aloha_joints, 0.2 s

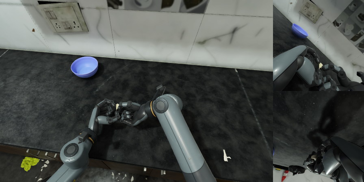R joints 9 28 -20 112 81 -79 137, 479 -17 87, 10 99 6, -25 8 -97, 0, tips 18 35 108, 25 55 109, 6 44 66, -13 42 58. L joints -22 7 -33 103 -90 -11 172, 484 -13 83, 58 -80 -17, -81 -59 3, 9, tips 17 -27 108, 25 -61 109, 6 -44 74, -13 -41 66. Torso joints 675. Camera 211 -139 584, 60 9 -80, 14 -99 -1
[-0.380, 0.115, -0.574, 1.805, -1.574, -0.184, 3.001, 0.09, 0.017, -0.027, 0.108, 0.025, -0.061, 0.109, 0.006, -0.044, 0.074, -0.013, -0.041, 0.066, 0.151, 0.490, -0.342, 1.962, 1.418, -1.380, 2.397, 0.00, 0.018, 0.035, 0.108, 0.025, 0.055, 0.109, 0.006, 0.044, 0.066, -0.013, 0.042, 0.058, 0.675]

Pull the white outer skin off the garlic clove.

[-0.380, 0.114, -0.573, 1.805, -1.574, -0.184, 3.001, 0.03, 0.017, -0.031, 0.108, 0.025, -0.056, 0.109, 0.006, -0.044, 0.074, -0.013, -0.041, 0.066, 0.151, 0.490, -0.342, 1.963, 1.419, -1.380, 2.397, 0.00, 0.019, 0.040, 0.106, 0.025, 0.051, 0.107, 0.006, 0.044, 0.066, -0.014, 0.042, 0.058, 0.675]
